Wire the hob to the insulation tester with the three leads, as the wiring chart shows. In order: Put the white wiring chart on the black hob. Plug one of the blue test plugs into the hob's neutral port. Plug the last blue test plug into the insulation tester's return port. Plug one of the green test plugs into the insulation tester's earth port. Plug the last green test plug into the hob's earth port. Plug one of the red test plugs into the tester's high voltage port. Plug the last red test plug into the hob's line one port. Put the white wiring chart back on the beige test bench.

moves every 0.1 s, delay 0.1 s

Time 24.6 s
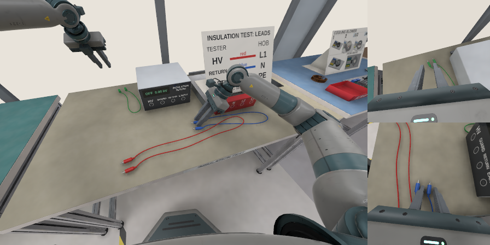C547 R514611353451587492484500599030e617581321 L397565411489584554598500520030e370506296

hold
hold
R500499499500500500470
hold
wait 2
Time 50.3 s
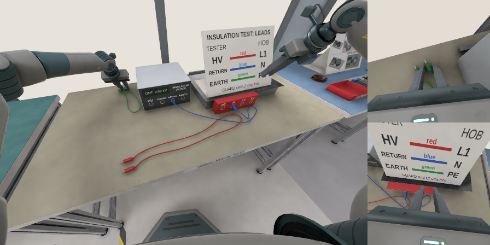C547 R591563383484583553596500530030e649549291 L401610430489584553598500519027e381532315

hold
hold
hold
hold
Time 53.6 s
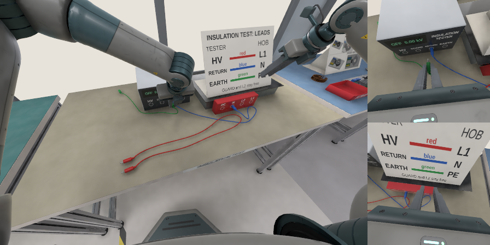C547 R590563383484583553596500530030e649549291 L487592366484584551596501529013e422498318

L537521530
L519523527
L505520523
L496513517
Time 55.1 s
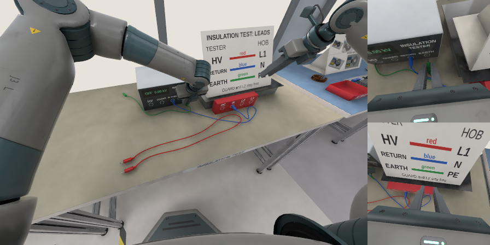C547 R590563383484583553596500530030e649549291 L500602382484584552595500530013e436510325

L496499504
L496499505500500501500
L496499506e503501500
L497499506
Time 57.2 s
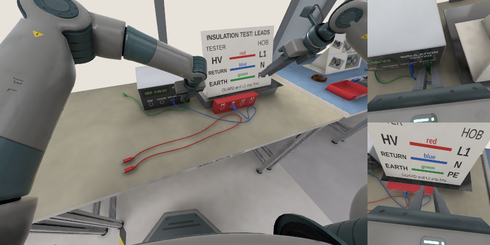C547 R590563383484583553596500530030e649549291 L498602388483584551595501530013e435512326

L499499497
hold
hold
L500499497500500500517
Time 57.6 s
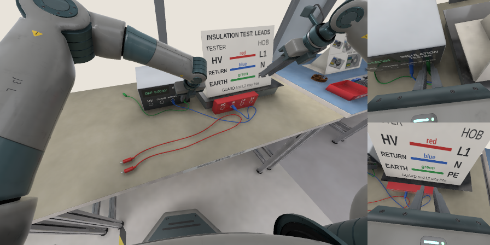C547 R590563383484583553596500530030e649549291 L498602388484584552595500530013e435512326

hold
hold
hold
L500494496
L502484490
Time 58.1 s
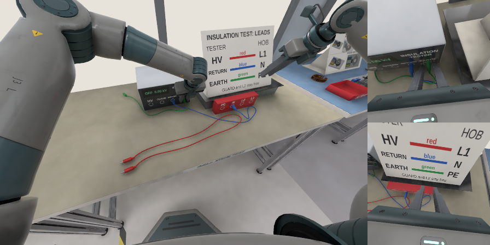C547 R590563383484583553596500530030e649549291 L498602388483584552595500530030e435511326

L502469484
L501454481e496471487
L496442485e491466484
L490436492e487466482
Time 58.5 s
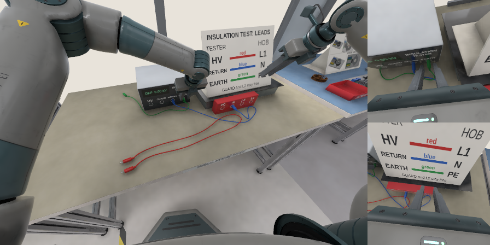C547 R590563383484583553596500530030e649549291 L499594384484584552596500530030e434506323

L485434499e484470482
R499499499 L481434503e483473482
L479435504e482475483
L475436505e481477483
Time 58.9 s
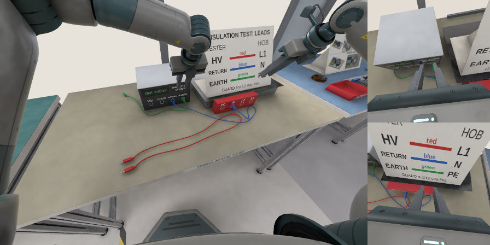C547 R590563383484583553596500530030e649549291 L495573383484584552596500530030e429495317

L469440507
L460446510
L451455512
L444466514
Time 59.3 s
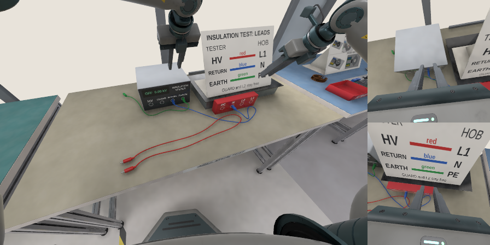C547 R590563383484583553596500530030e649549291 L486553386484584552596500530030e421487311

L438477515
L435488516
L433496517e457510491
L433501517e459512491
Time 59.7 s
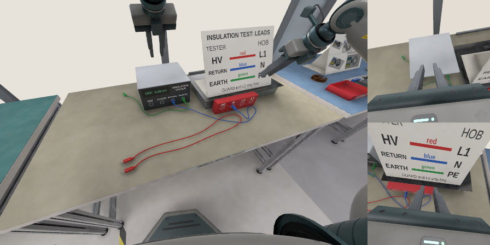C547 R590563383484583553596500530030e649549291 L466544391484584552596500530030e407487307

L433505517
L434509516
L435515516
L437522515
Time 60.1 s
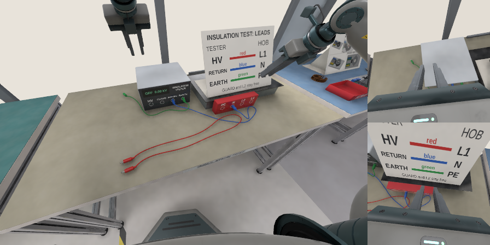C547 R591563383484583553596500530030e649549291 L445545397484584552596500530030e393491304

L441530514
L446538513e470527497
L452545511e473528498
L458551509e476529500
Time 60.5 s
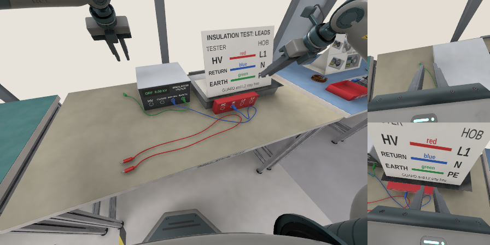C547 R591563383484583553596500530030e649549291 L425554402484584552596500530030e381500302

L464556507e479532502
L470560506e482533504
L476561505e486533505
L480559504e489531506
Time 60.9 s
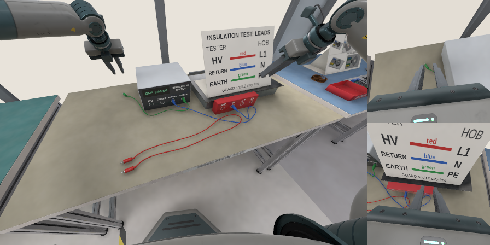C547 R591563383484583553596500530030e649549291 L412572406483584552595500530030e373509302

L485552502e492527505
L488541501e495522505
L492529500500500499500
L495518500
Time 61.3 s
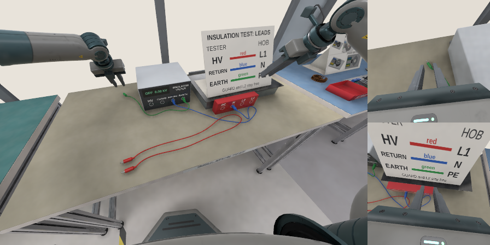C547 R591563383484583553596500530030e650549291 L407591407483584552595500530030e370518303

L497510500
hold
hold
hold
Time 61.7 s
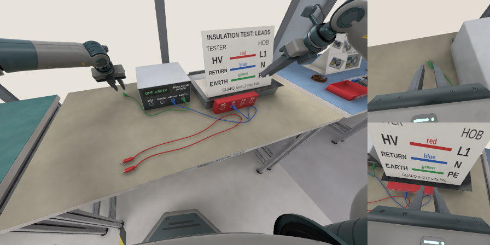C547 R591563383484583553596500530030e649549291 L405596407484584552595500530030e369521303

hold
L500507502500499500500
L500516506
L500526510501499500500
L499529512501499500500
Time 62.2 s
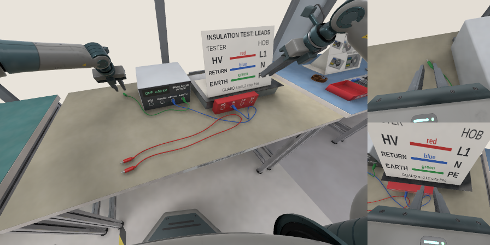C547 R591563383484583553596500530030e649549291 L405598408484584551595500530030e370522304

L498526510
L498520508
L498514505
L499508503
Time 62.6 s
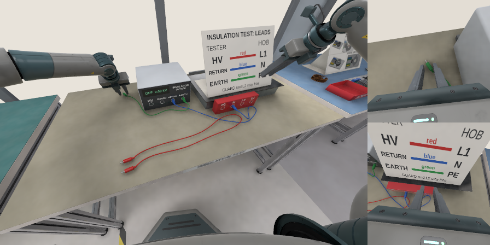C547 R591563383484583553596500530030e649549291 L405607412483584552595500531030e372528308

L499504501
hold
L499500499
L499499499500499500470
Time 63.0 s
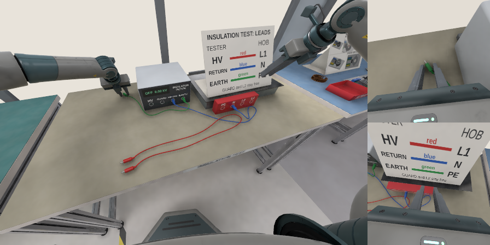C547 R591563383484583553596500530030e649549291 L405609413483584552595500531030e372529308

hold
hold
hold
hold
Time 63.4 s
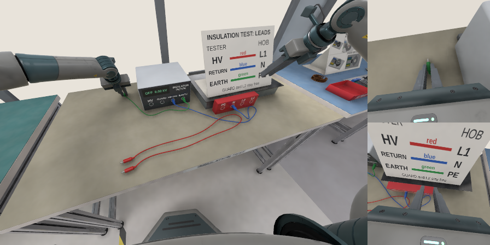C547 R591563383484583553596500530030e649549291 L405609413483584552595500532013e372529309

hold
L501488494e501492499
L503475489e498484494
L507460478e493476487
L512454468500500499500e490472482
L518458455501501498500
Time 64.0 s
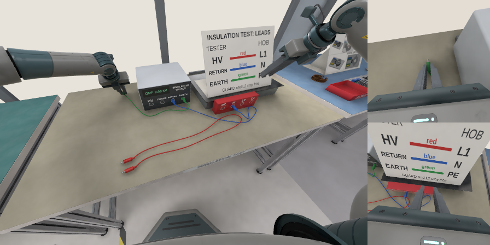C547 R591563383484583553596500530030e649549291 L406604410483584552595500532013e371525306

L522466446501500496500
L526476440501500495500
L527482437500500495500e483486476
L529486436500500495500e486487478
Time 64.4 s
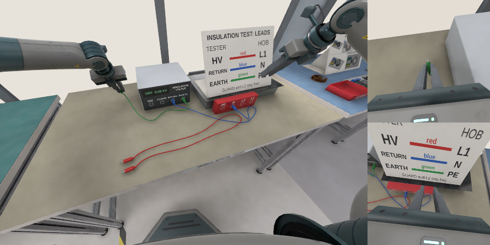C547 R591563383484583553596500530030e649549291 L413591395486583554595496532013e365517298

L531488436500500495500e489488481
L536490438501500495500e494490487
L541491442501500494500e500490494
L548492448501501494500e509488503
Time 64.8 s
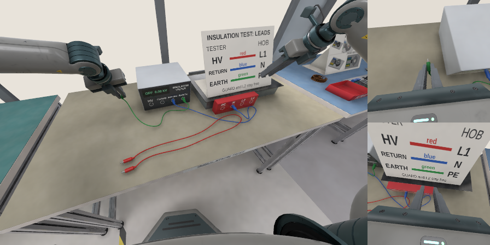C547 R591563383484583553596500530030e649549291 L423587374490583555594490531013e360513290

L554495454501501494500e519487513
L560497462501501495500e530486524
L565500470501500495500e540486533
L568502480501500495500e549488539
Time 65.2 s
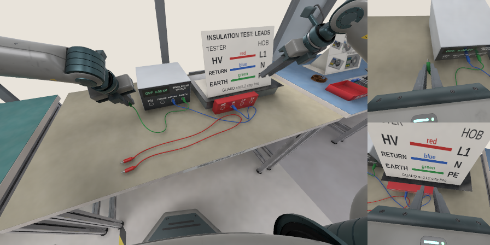C547 R591563383484583553596500530030e649549291 L440585358496582557594484530013e365508293

L570504487501500495500e555492541
L571506492501500495500e559495541
L571506495501501495500e562499539
L571506497501501495500e563501536
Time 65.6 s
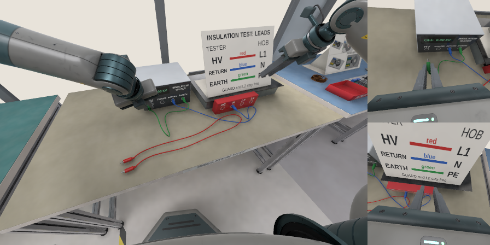C547 R591563383484583553596500530030e649549291 L463586353500582558593479531013e382504306

L571506498502501495500e564503532
L571507498502500495500e565506529
L571506498502500495500e566507525
L571506498502500495500e565509522
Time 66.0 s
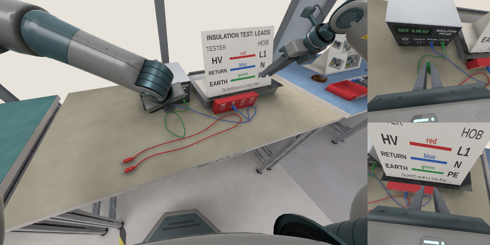C547 R591563383484583553596500530030e649549291 L487588352504581559592474530013e404504317

L571506498502501495500e564510518
L570506498502501495500e564512514
L570506498502501495500e563513511
L570506498502501495500e563514508
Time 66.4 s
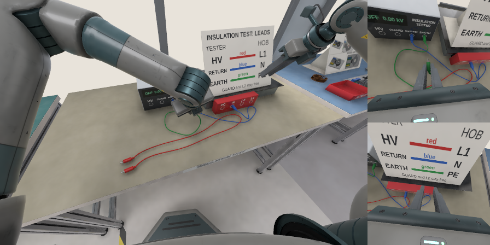C547 R590563383484583553596500530030e649549291 L510591352508579560590469530013e426507323

L570505498502500495500e562515505
L570506498502500495500e562517502
L569507499502500495500e559518499
L560513503502501496500
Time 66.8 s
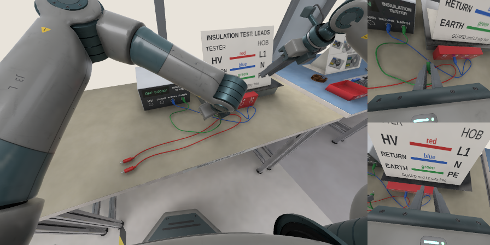C547 R590563383484583553596500530030e649549291 L534593352512578561589464529013e448511325

L548519507501501496500
L527522513
L509520516
L498513515
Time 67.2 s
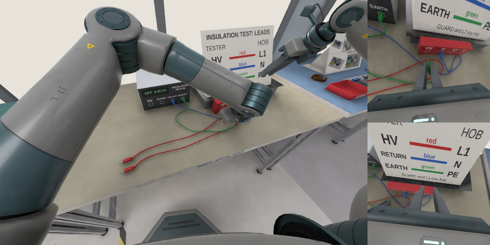C547 R590563383484583553596500530030e648549292 L552599353515577562587460529013e462518325

L495506512
L496501507
L497499504
hold
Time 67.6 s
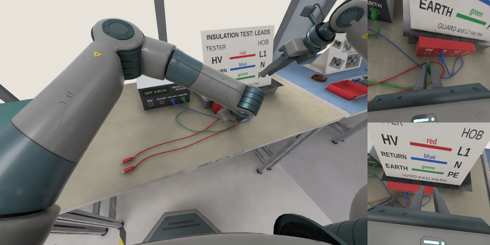C547 R590563383484583553596500530030e649549291 L552602358516577562587459528013e461522326

hold
hold
L499499499
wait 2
L499499500
L499499502
L498498504
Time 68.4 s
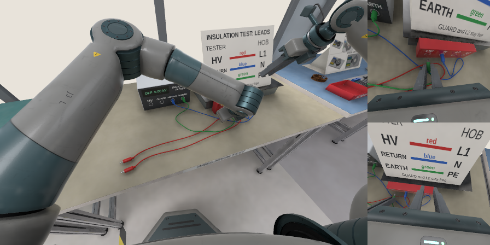C547 R590563383484583553596500530030e649549291 L551602359516577562587459528013e461522326

L498498504
L497497504
L498498504
L497498505
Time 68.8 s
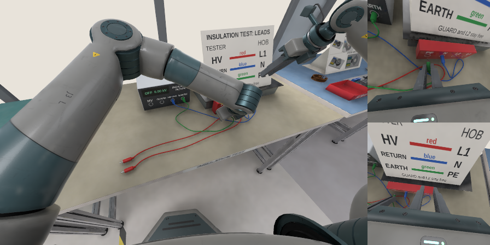C547 R590563383484583553596500530030e649549291 L551602360516577562587460528013e460522327

L497499506e500499500
L497499506
L497498506
L497498505
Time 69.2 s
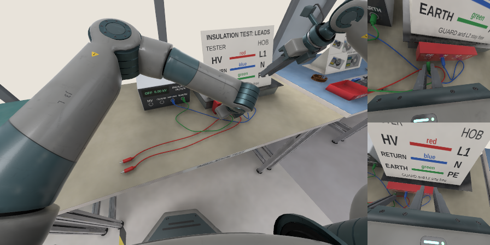C547 R590563383484583553596500530030e649549291 L550602362516577562587459528013e459522327

L497498505
L497499506
L497499507
L496499508
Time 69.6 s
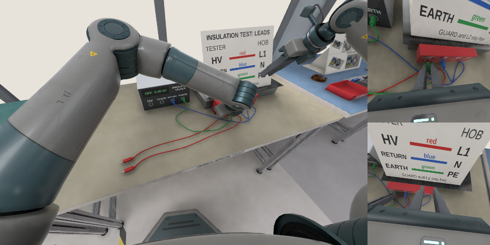C547 R590563383484583553596500530030e649549292 L550602364516577562587460528013e459522327

L496499508501500500500
L496499509
L496499510
hold
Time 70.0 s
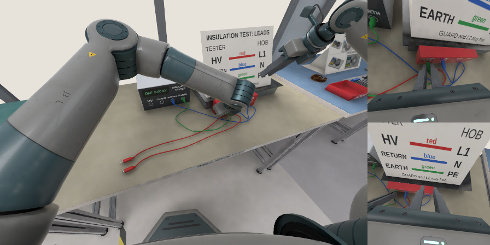C547 R590563383484583553596500530030e649549292 L549602366516577561587460528013e457522328

L498499504
L499499501
L499499499
L500499498
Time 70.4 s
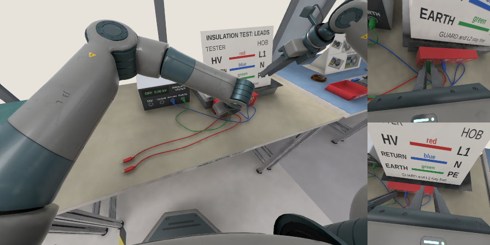C547 R590563383484583553596500530030e648549292 L549602367516577562587460528013e457522328

L500499497
hold
L500499497
hold
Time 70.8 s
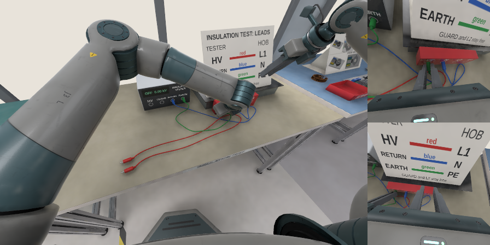C547 R590563383484583553596500530030e649549291 L549602366516576563587459528013e458522327

hold
L500499497500500500517
hold
hold
hold
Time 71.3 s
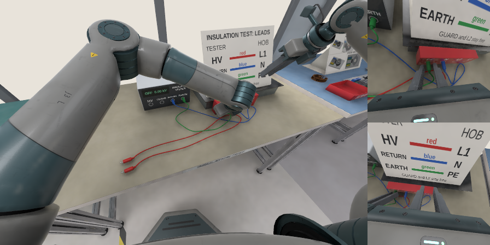C547 R590563383484583553596500530030e649549291 L549602366515576563587459528030e458522327

R493500496500498500500 L498494495
R483503491500495500500 L496485488
R468506483500490500500 L487475480
R455508475500485499500 L474468476500501501500e477472495
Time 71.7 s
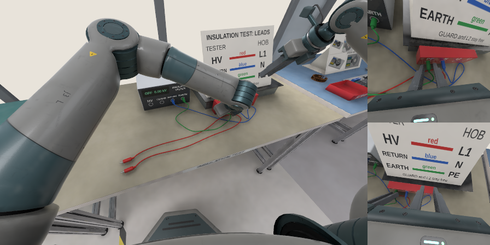C547 R588563382483583553595500531030e649550291 L549601364515576563587459528030e458521327

R445511470500482499500 L458469479499502502500e463471496
R439512468499480499500 L444475488499504504500e450474496
R437513467499479500500 L435483495499504505500e440481497
R436513466499479500500 L431487499499504505500e436485495
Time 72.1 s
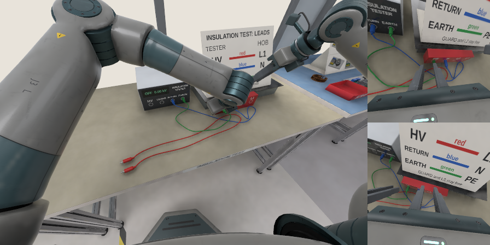C547 R572567374474583549588499548030e647551294 L538591358516577562588461526030e447512326

R437513466499479500500 L429488500499504505500e434487492
R437513465500479500500 L429488500499504505500e433488489
R438514465499479500500 L429488500499505506500e433489485
R438514465499479500500 L430488499499505505500e433491481
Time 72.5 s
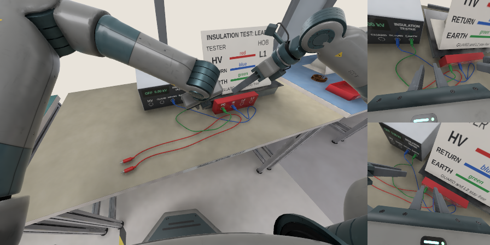C547 R552571363464584541574499568030e643553300 L515587358515578561592466522030e425507323

R438513465499479500500 L430488499500504505500e433493478
R438513465500479500500 L430488499500504505500e433495474
R438513465500479500500 L430488500499504505500e433497470
R438513465499479500500 L430488500499504506500e435499467
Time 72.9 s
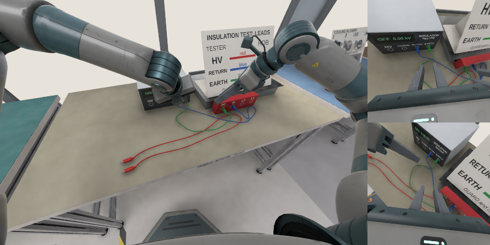C547 R531577352456584531555499583030e635555310 L492583358514579560594471516030e402504316

R438513466499479500500 L431487499499504505500e436501463
R438512467499479500500 L431488499500504505500e438503460
R439513467500479500500 L430488499500504505500e440506457
R440513465500479499500 L430488500500505505500e443509455
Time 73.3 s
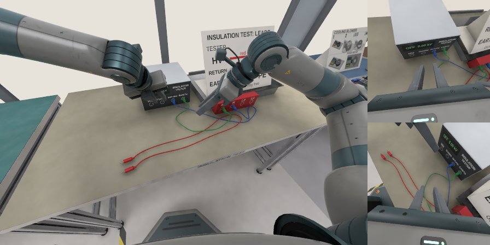C547 R511581341450584519534499594030e622558322 L469579359512580559597477512030e381503304

R441514464500479499500 L430488499499505505500e447511453
R441513463500479500500 L431487500499505505500e450513452
R442514463499479500500 L431487499499504505500e454516452
R442513463499480500500 L431487500500504505500e459519453
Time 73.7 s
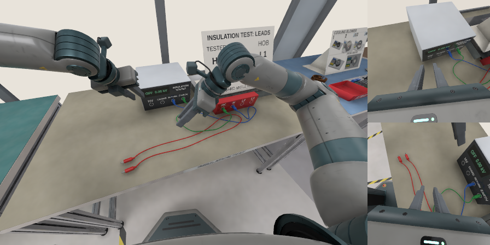C547 R491586329448585506510499599030e604561334 L446576359511581558598482506030e362507288

R442513464499480500500 L431488500500504505500e463519453
R442513464500479500500 L431488500500504506500
R444513466500480500500 L432488499499504506500
R447512467500481500500 L432487499499504506500
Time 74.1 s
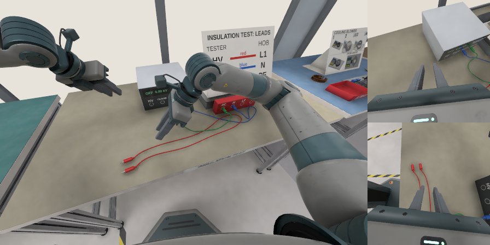C547 R472591318448585493486500599030e583564341 L423572360509581557599488501030e348513271

R454510472500484500500 L432487500500504505500e478521462
R464508477500487501500 L432487500500504505500e481519464
R475505484500491501500 L434487500500504505500e485517469
R485503489500494501500 L437488499500504505500e488517474
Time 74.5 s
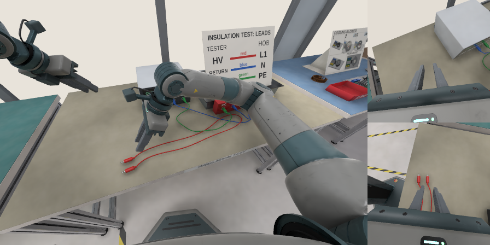C547 R455595308452586483467500594030e563567344 L400568360508582556600493496030e340520258

R492501494 L445489499500504505500e491514480
L456491499500503504500e494510486
L469493500500502503500
L481495500
